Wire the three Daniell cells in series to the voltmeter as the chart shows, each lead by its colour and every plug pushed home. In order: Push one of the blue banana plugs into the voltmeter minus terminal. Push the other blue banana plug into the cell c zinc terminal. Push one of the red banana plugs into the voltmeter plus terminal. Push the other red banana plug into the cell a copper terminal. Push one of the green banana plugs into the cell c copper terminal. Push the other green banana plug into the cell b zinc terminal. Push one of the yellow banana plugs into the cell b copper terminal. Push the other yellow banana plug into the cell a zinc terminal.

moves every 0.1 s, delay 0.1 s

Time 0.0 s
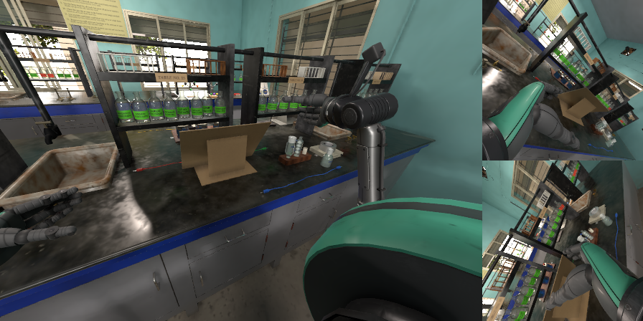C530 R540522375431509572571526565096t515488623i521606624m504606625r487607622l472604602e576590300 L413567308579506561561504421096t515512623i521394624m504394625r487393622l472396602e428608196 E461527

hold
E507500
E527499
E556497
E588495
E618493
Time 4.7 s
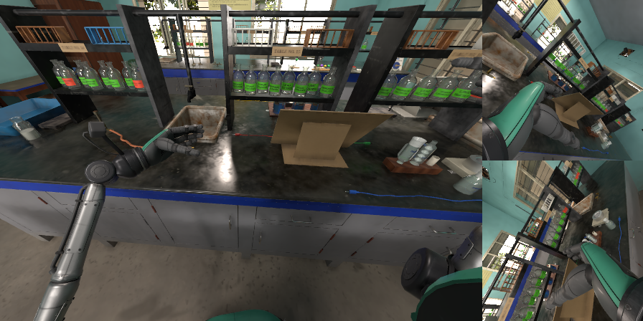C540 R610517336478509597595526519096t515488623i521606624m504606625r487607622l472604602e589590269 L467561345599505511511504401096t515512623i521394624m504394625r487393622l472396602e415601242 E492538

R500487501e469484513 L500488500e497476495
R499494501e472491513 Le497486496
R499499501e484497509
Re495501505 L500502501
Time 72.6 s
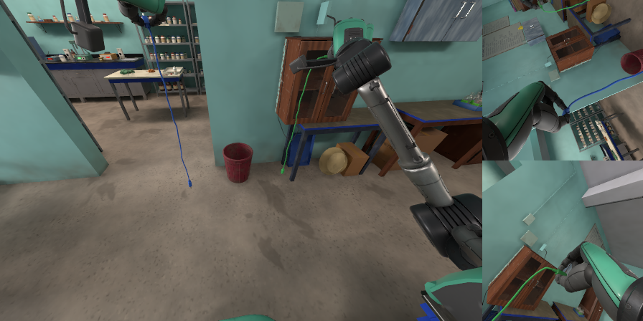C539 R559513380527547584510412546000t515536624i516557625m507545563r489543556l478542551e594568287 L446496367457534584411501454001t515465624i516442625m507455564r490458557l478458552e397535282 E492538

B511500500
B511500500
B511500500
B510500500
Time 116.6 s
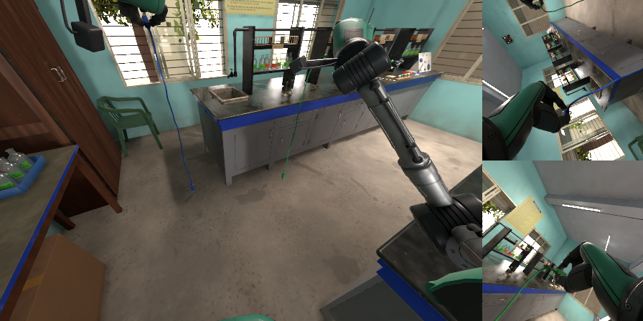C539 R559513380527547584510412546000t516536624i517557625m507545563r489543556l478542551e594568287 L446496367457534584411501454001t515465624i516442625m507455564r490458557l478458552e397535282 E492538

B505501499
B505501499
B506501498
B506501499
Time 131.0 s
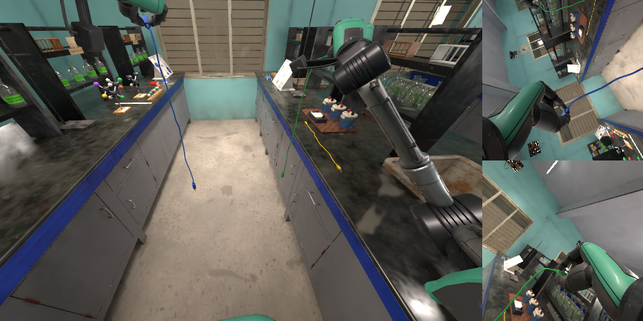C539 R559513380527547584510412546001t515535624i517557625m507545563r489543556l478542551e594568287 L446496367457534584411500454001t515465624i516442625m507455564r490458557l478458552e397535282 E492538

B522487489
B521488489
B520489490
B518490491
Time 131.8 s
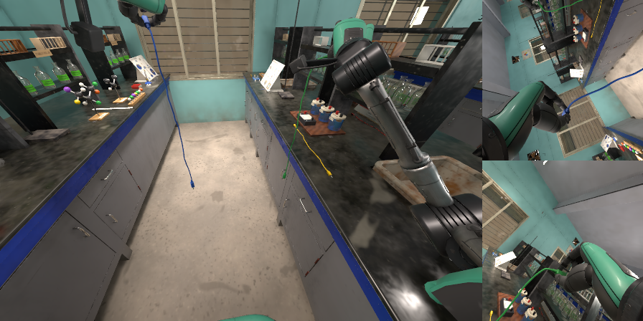C539 R559513380527547584510412546001t516535624i517557625m507545563r489543556l478542551e594568287 L446496367457534584411500454001t515465624i516442625m507455564r490458557l478458552e397535282 E492538

B511493495
B510495495
B508496495
B507496497
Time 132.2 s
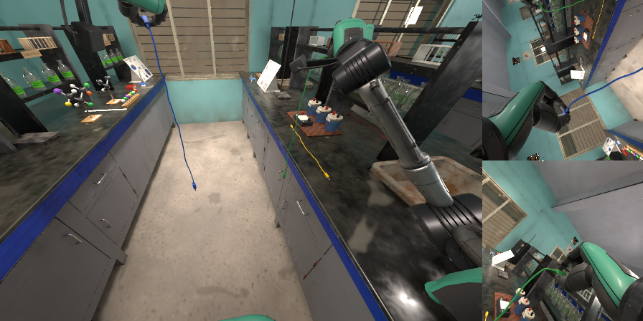C539 R559514380527547584510412546001t516535624i517557625m507545563r489543556l478542551e594568287 L446496367457534584411500454001t515465624i516442625m507455564r490458557l478458552e397535282 E492538

B505496498
B504498498
hold
hold
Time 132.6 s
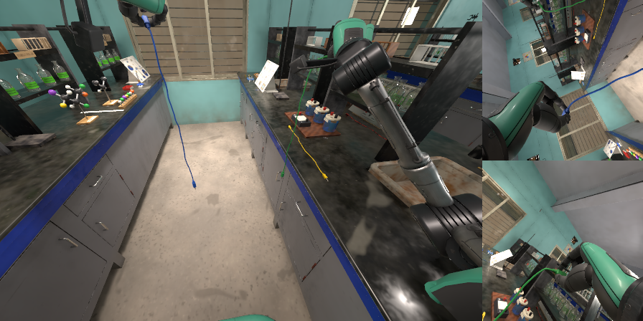C539 R559514380527547584510412546001t516535624i517557625m507545563r489543556l478542551e594568287 L446496367457534584411500454001t515465624i516442625m507455564r490458557l478458552e397535282 E492538

Rt504515495
hold
hold
hold
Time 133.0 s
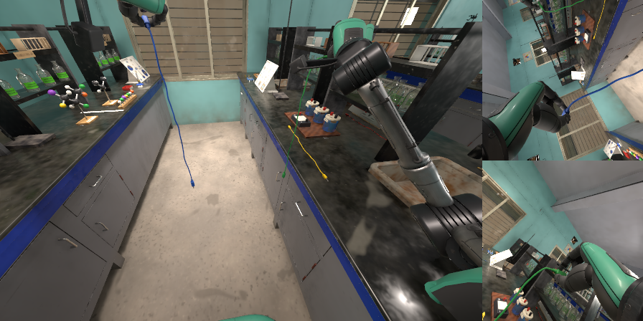C539 R559513380527547584510412546001t517535624i517557625m507545563r489543556l478542551e595568287 L446496367457534584411501454001t515465624i516442625m507455564r490458557l478458552e397535282 E492538

hold
hold
hold
hold
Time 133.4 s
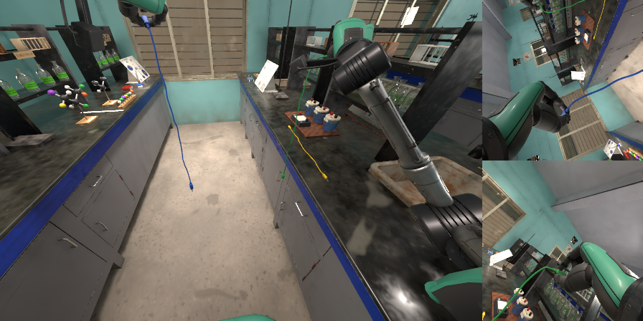C539 R559513380527547584510412546001t517535624i517557625m507545563r489543556l478542551e594568287 L446496367457534584411500454001t515465624i516442625m507455564r490458557l478458552e397535282 E492538

hold
hold
hold
hold
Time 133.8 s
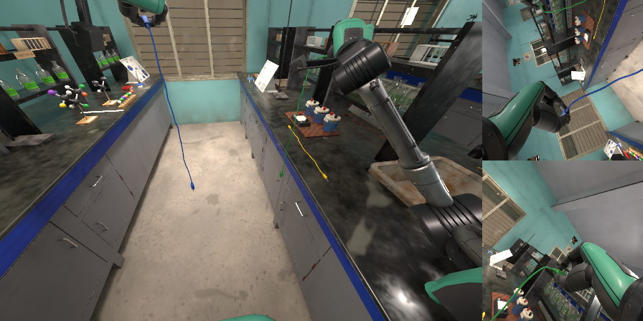C539 R559513380527547584510412546001t517535624i517557625m507545563r489543556l478542551e594568287 L446496367457534584411501454001t515465624i516442625m507455564r490458557l478458552e397535282 E492538

hold
Rt501515495
hold
hold
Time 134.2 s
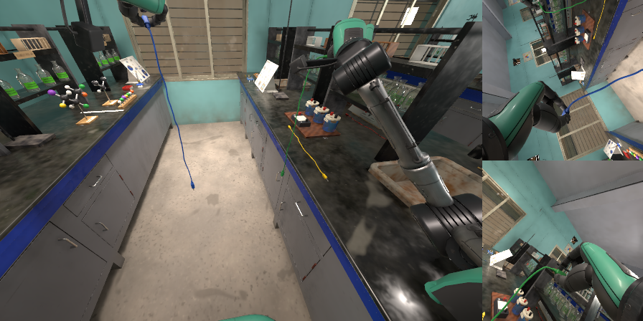C539 R559513380527547584510412546001t517535624i517557625m507545563r489543556l478542551e594568287 L446496367457534584411501454001t515465624i516442625m507455564r490458557l478458552e397535282 E492538

hold
hold
hold
hold
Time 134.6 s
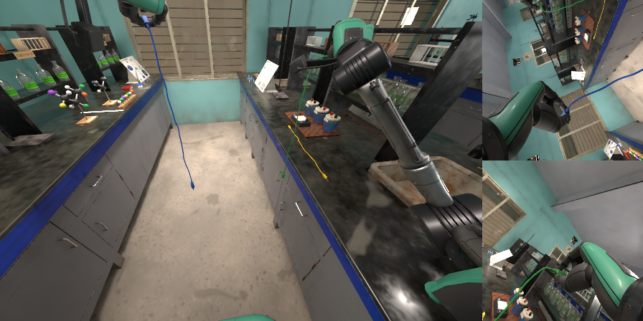C539 R559513380527547584510412546001t516535624i517557625m507545563r489543556l478542551e594568287 L446496367457534584411500454001t515465624i516442625m507455564r490458557l478458552e397535282 E492538

hold
hold
hold
hold
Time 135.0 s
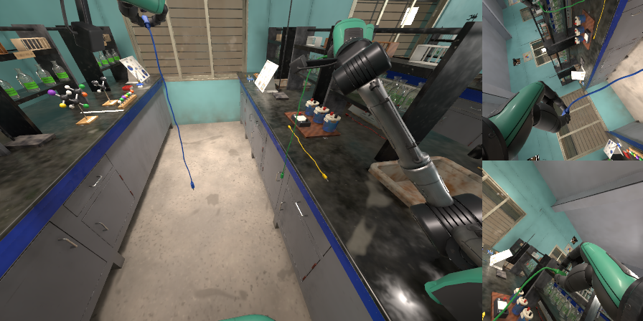C539 R559513380527547584510412546001t516535624i517557625m507545563r489543556l478542551e594568287 L446496367457534584411500454001t515465624i516442625m507455564r490458557l478458552e397535282 E492538

hold
hold
hold
hold
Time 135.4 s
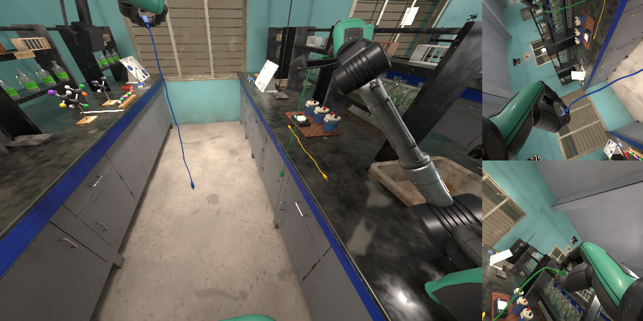C539 R559513380527547584510412546001t516535624i517557625m507545563r489543556l478542551e594568287 L446496367457534584411501454001t515465624i516442625m507455564r490458557l478458552e397535282 E492538

hold
hold
hold
hold
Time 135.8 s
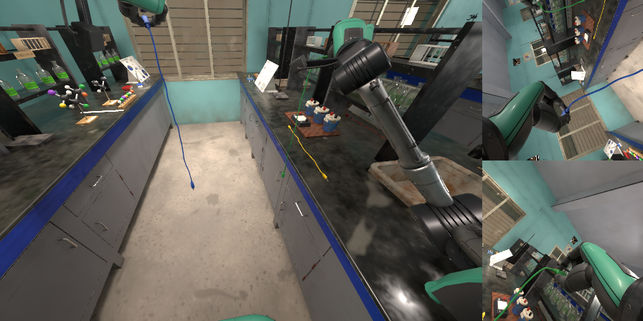C539 R559513380527547584510412546001t516535624i517557625m507545563r489543556l478542551e594568287 L446496367457534584411500454001t515465624i516442625m507455564r490458557l478458552e397535282 E492538

hold
hold
hold
hold
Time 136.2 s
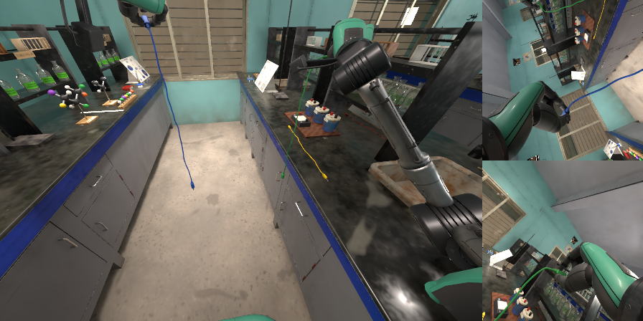C539 R559513380527547584510412546001t516535624i517557625m507545563r489543556l478542551e594568287 L446496367457534584411500454001t515465624i516442625m507455564r490458557l478458552e397535282 E492538

hold
hold
hold
hold
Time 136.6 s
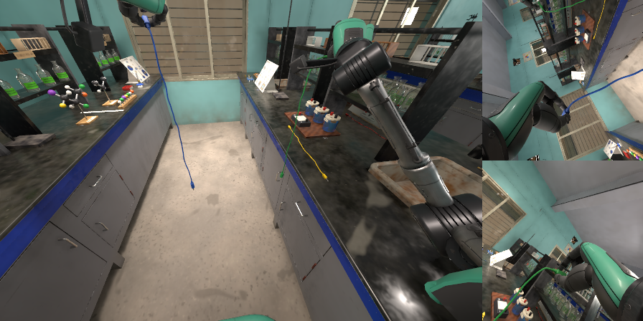C539 R559513380527547584510412546001t516535624i517557625m507545563r489543556l478542551e594568287 L446496367457534584411500454001t515465624i516442625m507455564r490458557l478458552e397535282 E492538

hold
hold
hold
hold
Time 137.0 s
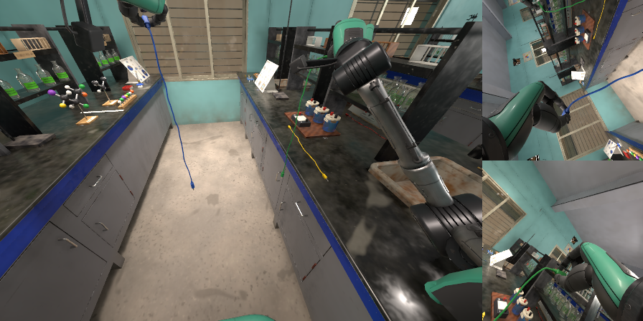C539 R559513380527547584510412546001t516535624i517557625m507545563r489543556l478542551e594568287 L446496367457534584411501454001t515465624i516442625m507455564r490458557l478458552e397535282 E492538

hold
hold
hold
hold
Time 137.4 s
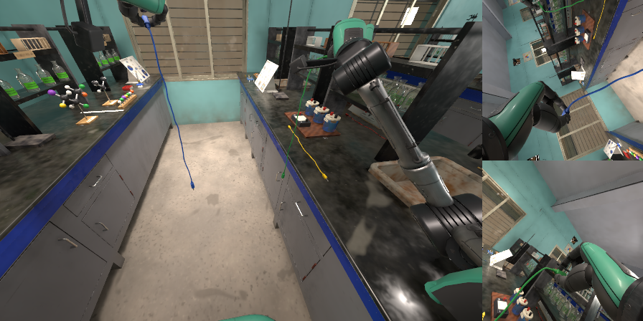C539 R559513380527547584510412546001t516535624i517557625m507545563r489543556l478542551e594568287 L446496367457534584411501454001t515465624i516442625m507455564r490458557l478458552e397535282 E492538

hold
hold
hold
hold
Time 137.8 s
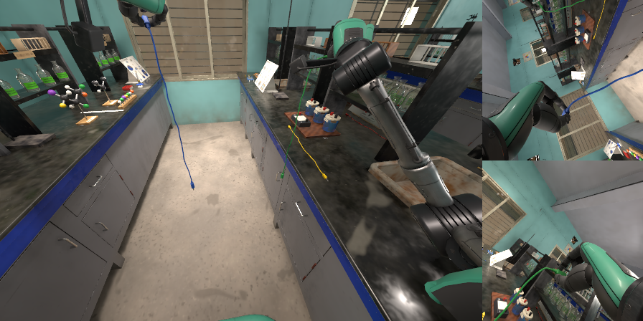C539 R559513380527547584510412546001t516535624i517557625m507545563r489543556l478542551e594568287 L446496367457534584411501454001t515465624i516442625m507455564r490458557l478458552e397535282 E492538

hold
hold
hold
hold
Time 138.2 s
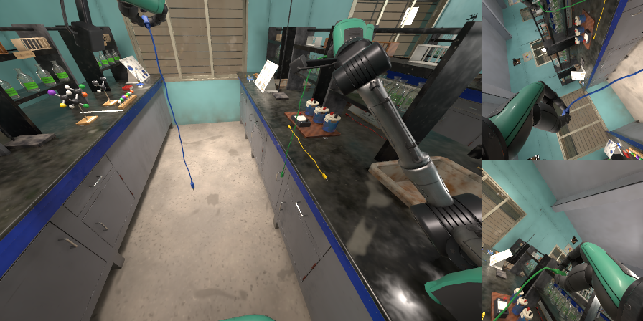C539 R559513380527547584510412546001t516535624i517557625m507545563r489543556l478542551e594568287 L446496367457534584411501454001t515465624i516442625m507455564r490458557l478458552e397535282 E492538

hold
hold
hold
hold
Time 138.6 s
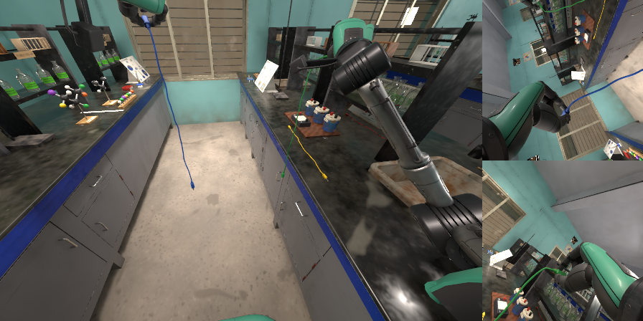C539 R559513380527547584510412546001t516535624i517557625m507545563r489543556l478542551e594568287 L446496367457534584411501454001t515465624i516442625m507455564r490458557l478458552e397535282 E492538

hold
hold
hold
hold
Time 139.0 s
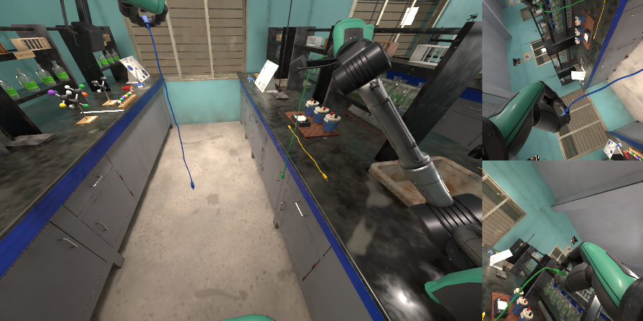C539 R559513380527547584510412546001t516535624i517557625m507545563r489543556l478542551e594568287 L446496367457534584411501454001t515465624i516442625m507455564r490458557l478458552e397535282 E492538

hold
hold
hold
hold
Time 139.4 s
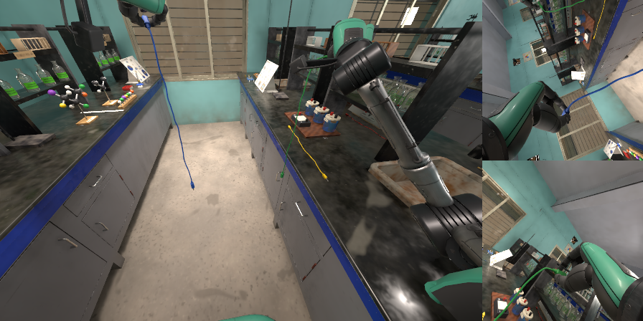C539 R559513380527547584510412546001t516535624i517557625m507545563r489543556l478542551e594568287 L446496367457534584411501454001t515465624i516442625m507455564r490458557l478458552e397535282 E492538

hold
hold
hold
hold
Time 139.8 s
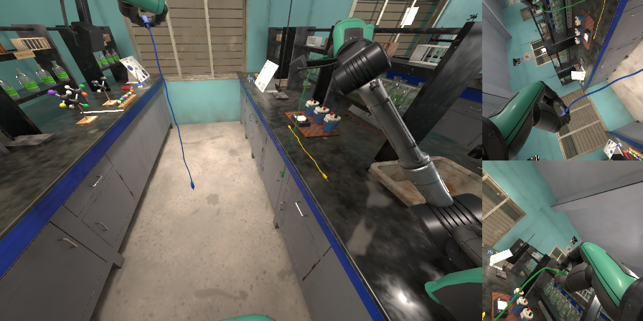C539 R559513380527547584510412546001t516535624i517557625m507545563r489543556l478542551e594568287 L446496367457534584411500454001t515465624i516442625m507455564r490458557l478458552e397535282 E492538

hold
hold
hold
hold
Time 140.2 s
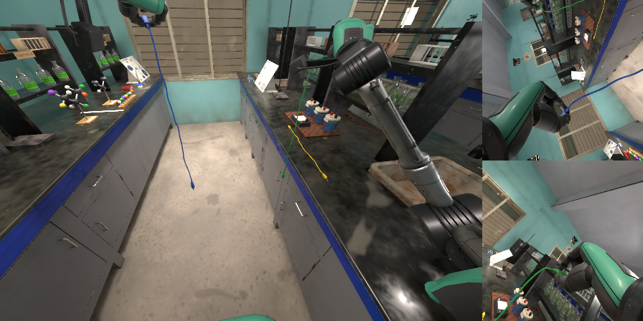C539 R559513380527547584510412546001t516535624i517557625m507545563r489543556l478542551e594568287 L446496367457534584411501454001t515465624i516442625m507455564r490458557l478458552e397535282 E492538

hold
R510493503500502500500
R521486506500504500500
R531480508500505500500
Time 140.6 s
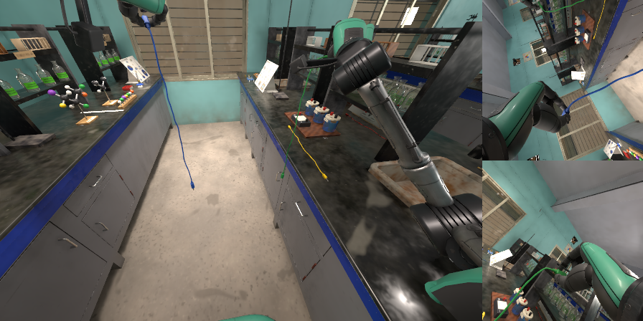C539 R560513380528547584510412546001t516535624i517557625m507545563r489543556l478542551e594568287 L446496367457534584411501454001t515465624i516442625m507455564r490458557l478458552e397535282 E492538

R535478510500506500500
R539478511500507500500
R540481511500507500500
R541487512501508500500e507488500
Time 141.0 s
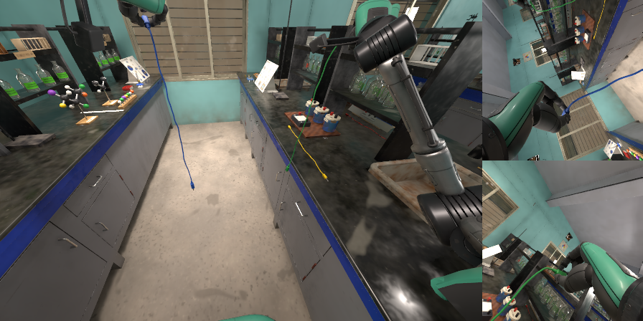C539 R574505384535547581514412545001t516535624i517557625m507545563r489543556l478542551e596563289 L446496367457534584411501454001t515465624i516442625m507455564r490458557l478458552e397535282 E492538

R542492513501508500500
R543497513500509500500
R543500513500509500500
R543503514501509500500
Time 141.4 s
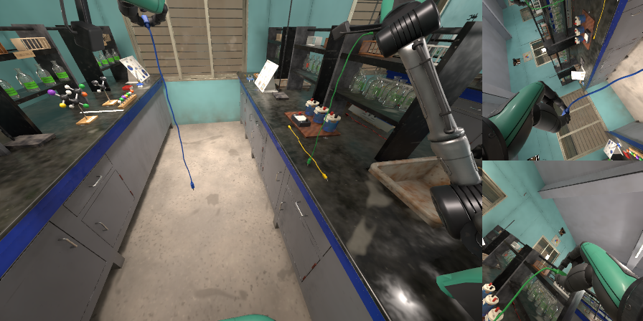C539 R591501389544547577519412543001t516535624i517557625m507545563r489543556l478542551e598558289 L446496367457534584411501454001t515465624i516442625m507455564r490458557l478458552e397535282 E492538

R543503514501509500500
R542503514500509500500
R542505513500509500500e501492502
R539511510499509502500
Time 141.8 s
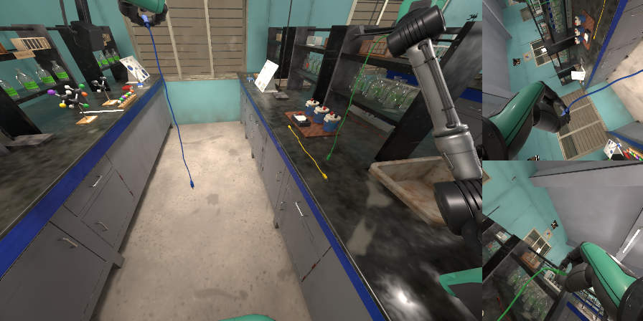C539 R609502395553547571524412541001t516535624i517557625m507545563r489543556l478542551e598557290 L446496367457534584411501454001t515465624i516442625m507455564r490458557l478458552e397535282 E492538

R536518506498510503500
R524528500497509506500
R513536494496508507500
R505540488495508509500
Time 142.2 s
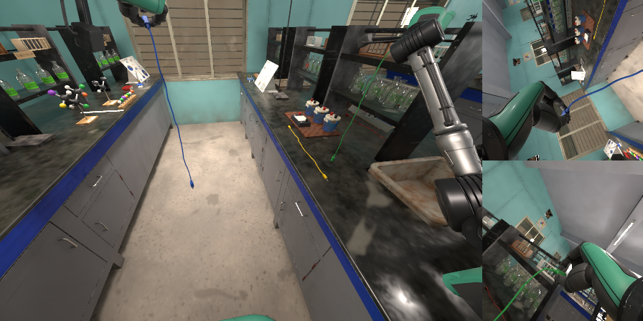C539 R623509398559552562533414539001t516535624i517557625m507545563r489543556l478542551e598556290 L446496367457534584411500454001t515465624i516442625m507455564r490458557l478458552e397535282 E492538

R503540484494508509500
R503539477494507510500
R503538470493507510500e511514481
R505535462494507509500
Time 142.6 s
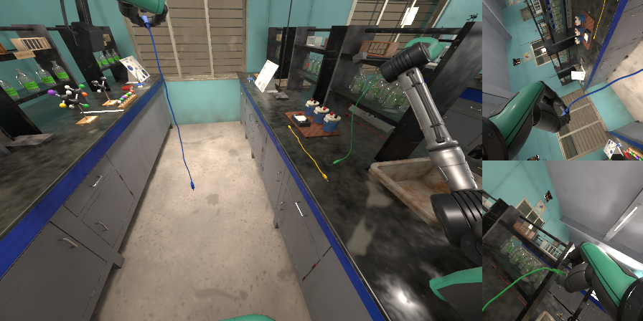C539 R625526391558563552548422541001t516535624i517557625m507545563r489543556l478542551e599563286 L446496367457534584411501454001t515465624i516442625m507455564r490458557l478458552e397535282 E492538

R505532457494506509500
R505530453494506509500
R505527455494506508500
R503517470496504505500
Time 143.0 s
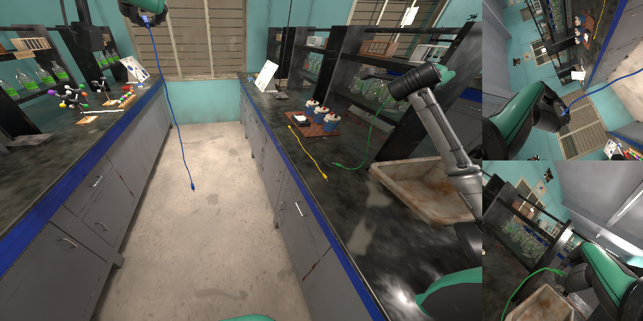C539 R627541374553574542561432542001t516535624i517557625m507545563r489543556l478542551e605569274 L446496367457534584411501455001t515465624i516442625m507455564r490458557l478458552e397535282 E492538

R501507488
hold
hold
R499500500499501501500
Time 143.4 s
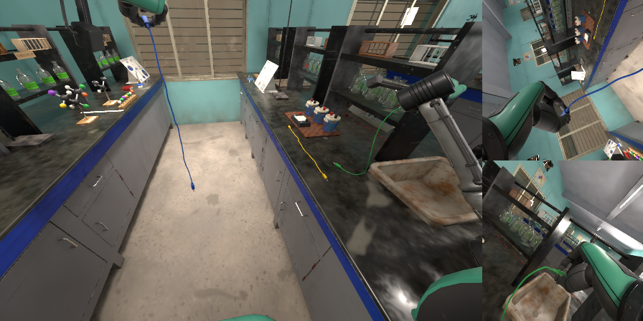C539 R628545366551577538565436542001t516535624i517557625m507545563r489543556l478542551e607571269 L446496367457534584411501454001t515465624i516442625m507455564r490458557l478458552e397535282 E492538

hold
R500499500
hold
hold
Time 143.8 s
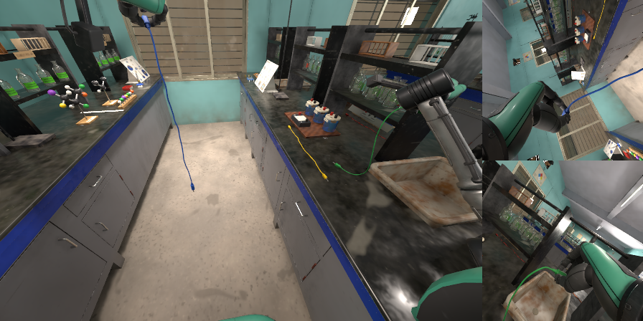C539 R628545366551578537566437542001t516535624i517557625m507545563r489543556l478542551e607571270 L446496367457534584411500454001t515465624i516442625m507455564r490458557l478458552e397535282 E492538

hold
R502512481498502503500
R504524462496504506500
R505531452495506508500
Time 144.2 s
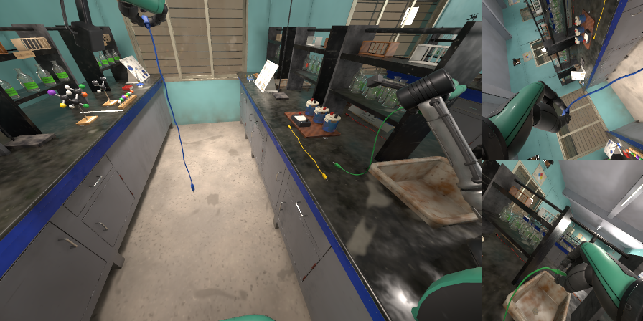C539 R628547364550579536567438542001t516535624i517557625m507545563r489543556l478542551e607572268 L446496367457534584411500454001t515465624i516442625m507455564r490458557l478458552e397535282 E492538

R506531452495506509500e499520467
R506533453494506509500
R505534454494506508500
R505535454494507508500
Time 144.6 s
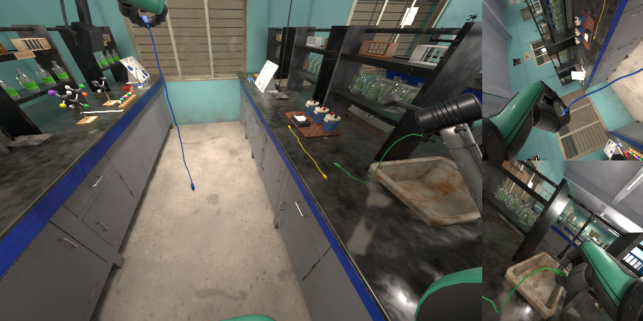C539 R630560345543586527576449540001t516535624i517557625m507545563r489543556l478542551e606581255 L446496367457534584411501454001t515465624i516442625m507455564r490458557l478458552e397535282 E492538

R505536455494507508500
R505537455494506509500e484520465
R505537455494506508500e483518463
R504538455494506508500e480516463
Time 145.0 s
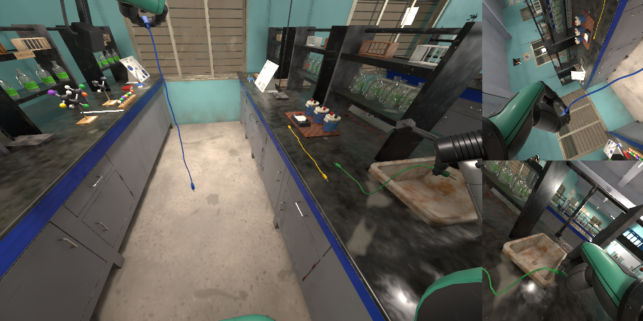C539 R631574326534592518585461536001t516535624i517557625m507545563r489543556l478542551e600590240 L446496367457534584411501454001t515465624i516442625m507455564r490458557l478458552e397535282 E492538

R504538457494506508500e477514463
R504539458494506508500e475511463
R504540458495506508500e474509463
R504541458495506508500e473507463
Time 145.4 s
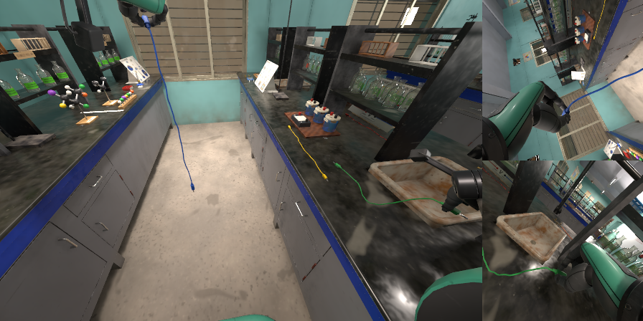C539 R633590308525596508591474532001t516535624i517557625m507545563r489543556l478542551e591596225 L446496367457534584411501454001t515465624i516442625m507455564r490458557l478458552e397535282 E492538

R503540459495505507500e473504465
R503539460495505507500e473501468
R504539461495505507500e481494466
R504536465495505506500e493484464
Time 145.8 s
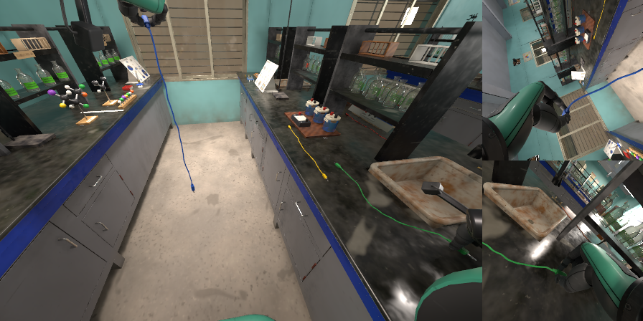C539 R633606291515599501595485526001t516535624i517557625m507545563r489543556l478542551e579598211 L446496367457534584411500454001t515465624i516442625m507455564r490458557l478458552e397535282 E492538

R503534470496504505500t501515495e501479465
R502531475497503505500e501480471
R503530478498503504500e502482477
R502527482498503503500e500487483
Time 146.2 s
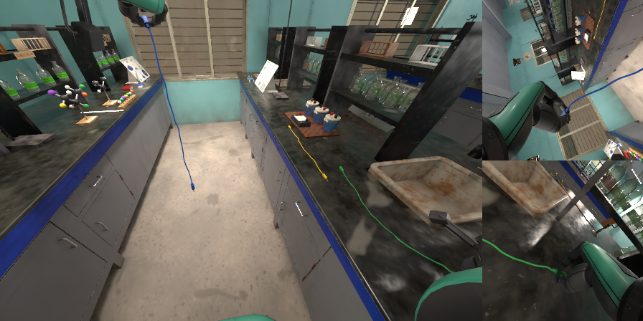C539 R634620278507600494598494521001t516535624i517557625m507545563r489543556l478542551e577591197 L446496367457534584411501454001t515465624i516442625m507455564r490458557l478458552e397535282 E492538

R502525484498502503500
R501520487499502503500
R501514490499501502500
R500508495
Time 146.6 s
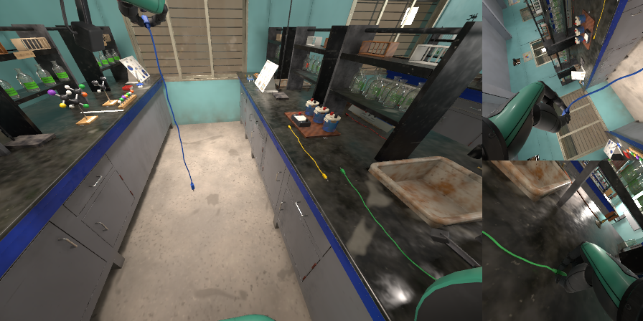C539 R635630271502600492598499518001t516535624i517557625m507545563r489543556l478542551e576588192 L446496367457534584411500454001t515465624i516442625m507455564r490458557l478458552e397535282 E492538

hold
R500500500
hold
hold
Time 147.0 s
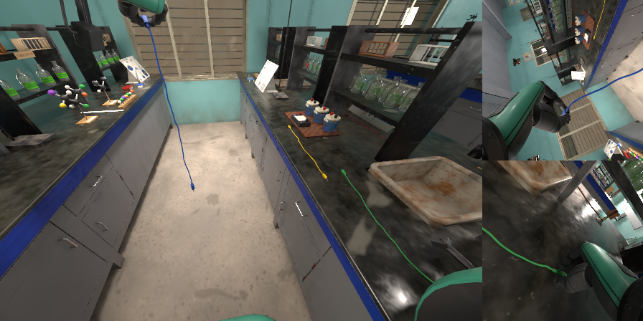C539 R635632270502600491599500517001t516535624i517557625m507545563r489543556l478542551e575588192 L446496367457534584411501454001t515465624i516442625m507455564r490458557l478458552e397535282 E492538

hold
R500500500
R500503500
R501505500
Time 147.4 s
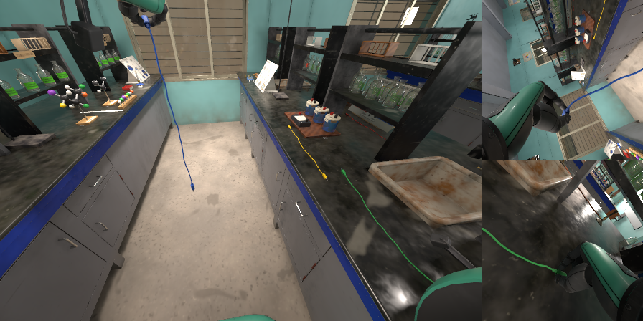C539 R635632270502600491599500517001t516535624i517557625m507545563r489543556l478542551e575588192 L446496367457534584411501454001t515465624i516442625m507455564r490458557l478458552e397535282 E492538

R501505500
R500504501
R500505501
R500505500
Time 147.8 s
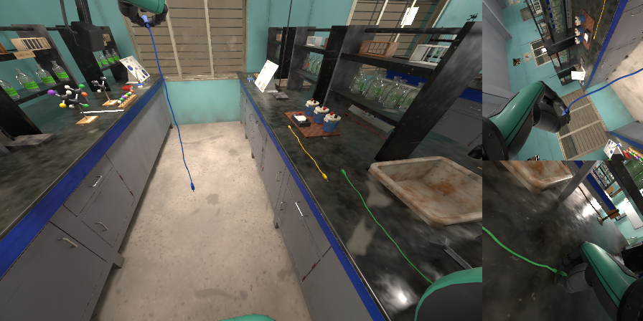C539 R635634270502600491599500517001t516535624i517557625m507545563r489543556l478542551e575588192 L446496367457534584411501454001t515465624i516442625m507455564r490458557l478458552e397535282 E492538

R500505500
R500500500
hold
hold
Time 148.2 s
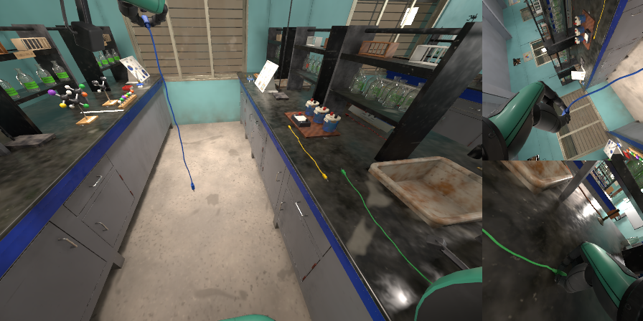C539 R635635270502600492599500517001t516535624i517557625m507545563r489543556l478542551e575589192 L446496367457534584411501454001t515465624i516442625m507455564r490458557l478458552e397535282 E492538

hold
hold
hold
hold
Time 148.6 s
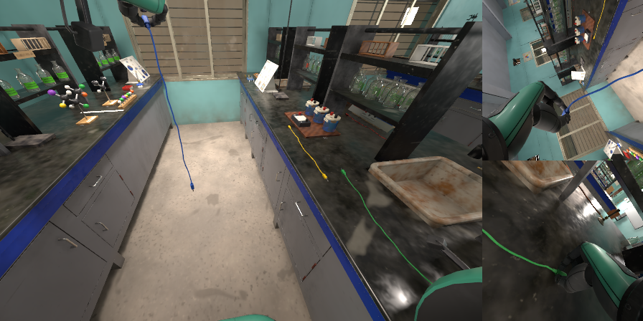C539 R635635270502600491599500517001t516535624i517557625m507545563r489543556l478542551e574588192 L446496367457534584411501454001t515465624i516442625m507455564r490458557l478458552e397535282 E492538

Rt501512496i501487495
R500500499t500505499i500495499
Rt500499500i500501500
Rt500499500i501501500
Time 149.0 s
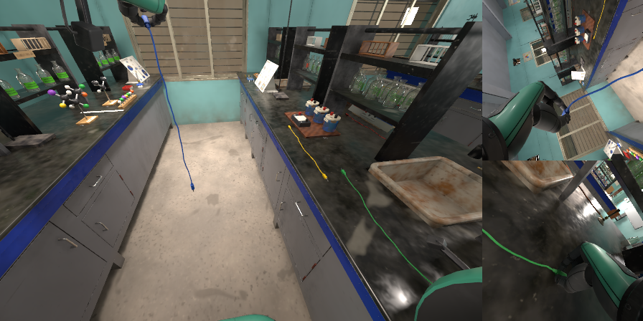C539 R635635270502600491598500517002t515535624i516557625m507545563r489543556l478542551e574588192 L446496367457534584411501454001t515465624i516442625m507455564r490458557l478458552e397535282 E492538

Rt500499500i500502500
R500500500t500498500i500502500
Rt500495500i499506500m500500501r500499501l500500501
Rt500491500i499511500m500499505r500498504l501498503
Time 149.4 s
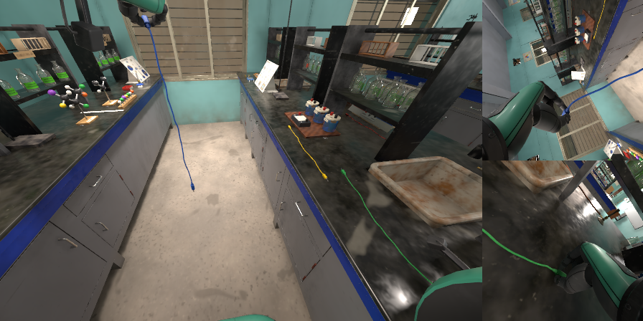C539 R635635270502600491599500517005t515533625i517559626m507545563r489543556l478542551e574588192 L446496367457534584411501454001t515465624i516442625m507455564r490458557l478458552e397535282 E492538

Rt500491499i498512499m500499504r500499503l501497504
Rt500493499i498509499m500499507r500499506l500499504
Rt500499500i499501500m500500506l500500502
Ri500498501m500500506r500500502l501500502
